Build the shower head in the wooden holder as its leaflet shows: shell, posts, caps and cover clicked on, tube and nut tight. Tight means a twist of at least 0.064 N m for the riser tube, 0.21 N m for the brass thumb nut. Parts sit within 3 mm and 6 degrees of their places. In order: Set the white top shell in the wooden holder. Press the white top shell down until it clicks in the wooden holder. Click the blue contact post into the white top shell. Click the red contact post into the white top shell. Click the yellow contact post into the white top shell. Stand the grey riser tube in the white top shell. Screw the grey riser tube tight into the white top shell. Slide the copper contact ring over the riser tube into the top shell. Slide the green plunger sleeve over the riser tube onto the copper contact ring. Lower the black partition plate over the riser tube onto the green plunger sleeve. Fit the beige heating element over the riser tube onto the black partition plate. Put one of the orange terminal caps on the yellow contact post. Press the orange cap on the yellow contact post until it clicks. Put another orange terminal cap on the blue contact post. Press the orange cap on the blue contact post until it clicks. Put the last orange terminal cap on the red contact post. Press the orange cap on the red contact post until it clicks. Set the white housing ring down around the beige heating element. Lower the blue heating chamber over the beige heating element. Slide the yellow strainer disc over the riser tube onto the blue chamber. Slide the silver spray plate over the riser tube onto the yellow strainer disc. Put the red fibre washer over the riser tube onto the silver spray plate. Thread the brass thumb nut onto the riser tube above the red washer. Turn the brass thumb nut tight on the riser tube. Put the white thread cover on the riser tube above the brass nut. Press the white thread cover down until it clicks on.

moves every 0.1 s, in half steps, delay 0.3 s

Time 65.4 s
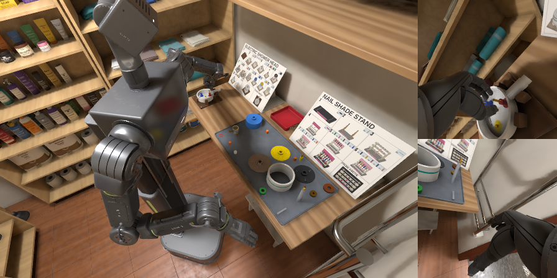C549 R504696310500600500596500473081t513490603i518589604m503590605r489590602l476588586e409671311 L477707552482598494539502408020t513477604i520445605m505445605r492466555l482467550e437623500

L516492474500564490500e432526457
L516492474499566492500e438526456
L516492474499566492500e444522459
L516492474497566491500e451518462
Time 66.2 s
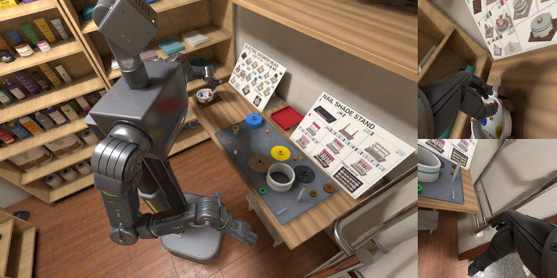C549 R504696310500600500596500473081t513490603i518589604m503590605r489590602l476588586e409671311 L483705544490599504465500406020t513477604i520445605m505445605r492466555l482467550e417629488

L518492477493566493500e487496492
L518492475493564493500e494498497
L528482466493562493500e498498500
L542470452493558493500t500502500i500498500m500498500e502502500
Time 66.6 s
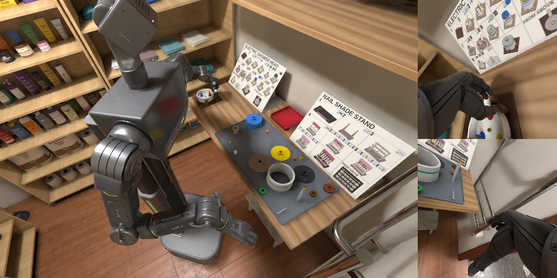C549 R504696310500600500596500473081t513490603i518589604m503590605r489590602l476588586e409670311 L486704540496600503433500426020t513477604i520445605m505445605r492466555l482467550e414628486

L569460426493550495500e508530489
L591456399495540495500e517566472
L608464382494534497500e535596459
L614474372494532497500e550592467
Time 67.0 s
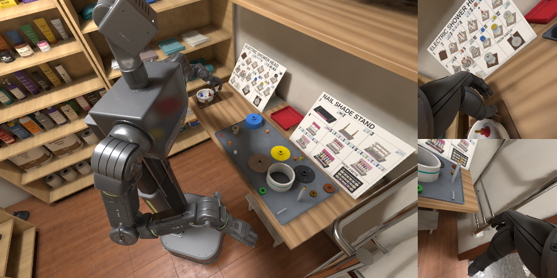C549 R504696310500600500596500473081t513490603i518589604m503590605r489590602l476588586e409671311 L491701534499600500412500453022t513478604i520444605m505444605r492466555l482467550e413629485

L619484367494532499500
L619492367494532499500
L617498365494534499500
L615502365494534499500
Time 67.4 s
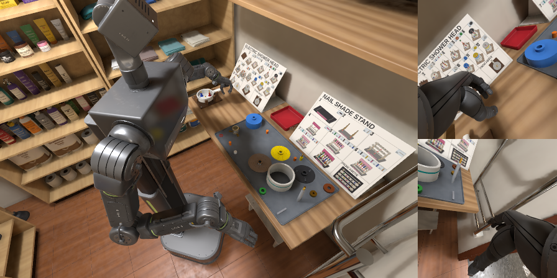C549 R504696310500600500596500473081t513490603i518589604m503590605r489590602l476588586e409671311 L506696517501600498405500470024t513479604i520443605m505443606r492466555l482467550e418641481

L613504362494534499500e594524523
L611506362492532499500e602520520
L610508360492532499500
L610510360492532499500
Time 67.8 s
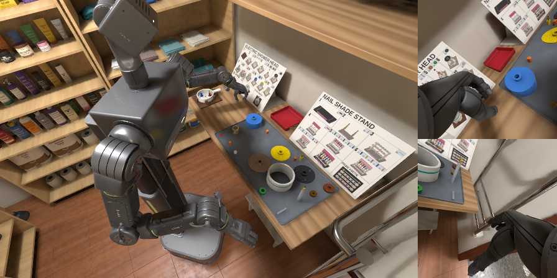C549 R504696310500600500596500473081t513490603i518589604m503590605r489590602l476588586e409671311 L526695495500600495401500489024t513479604i520443605m505443606r492466555l482467550e430648482

L608512359494532499500
L606514359494532499500
L604516359494532499500
L604520359494532499500
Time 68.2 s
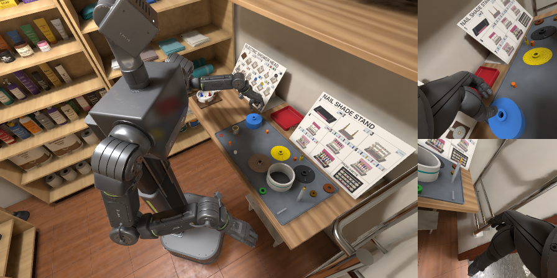C549 R504696310500600500596500473081t513490603i518589604m503590605r489590602l476588586e409671311 L545697472499600491400499508024t513479604i520443605m505443606r492466555l482467550e448652485

L604522357494532501500e630528422
L602524356494532501500e628522407
L600526354494532501500e624512394
L596530355494532499500
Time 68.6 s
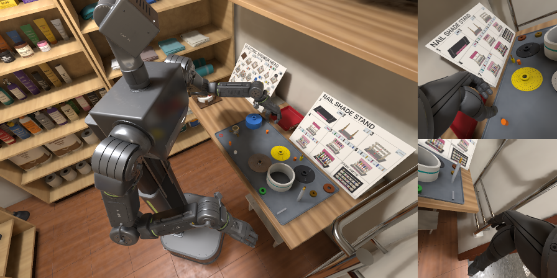C549 R504696310500600500596500473081t513490603i518589604m503590605r489590602l476588586e409671311 L563700448496599489403499526024t513479604i520443605m505443606r492466555l482467550e470656479

L588534366494530499500
L575536384496526499500
L554536414498518500500
L534532441498512500500
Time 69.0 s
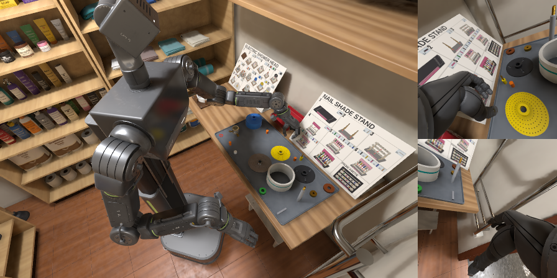C549 R504696310500600500596500473081t513490603i518589604m503590605r489590602l476588586e408671311 L580705425492599486410499543024t513479604i520443605m505443606r492466555l482467550e492659462

L515524468
hold
L499504496500500498500
hold
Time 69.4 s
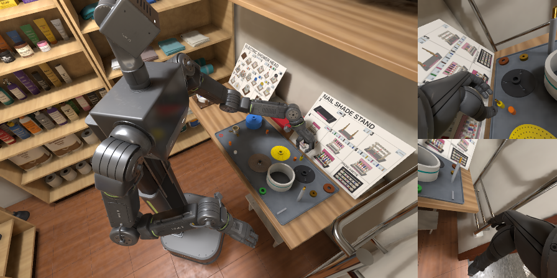C549 R504696310500600500596500473081t513490603i518589604m503590605r489590602l476588586e408670311 L591711408490598486416499554024t513479604i520443605m505443606r492466555l482467550e506656447

hold
hold
hold
hold
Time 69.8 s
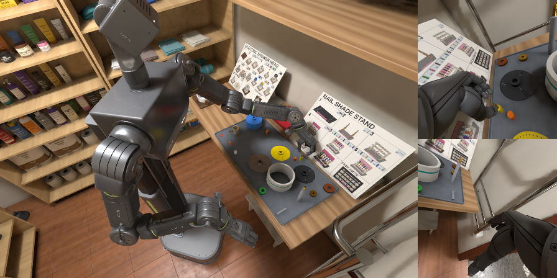C549 R504696310500600500596500473081t513490603i518589604m503590605r489590602l476588586e408670311 L592713407490598485417500555024t513479604i520443605m505443606r492466555l482467550e507655444

L498498502
L497498504
hold
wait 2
L498516500
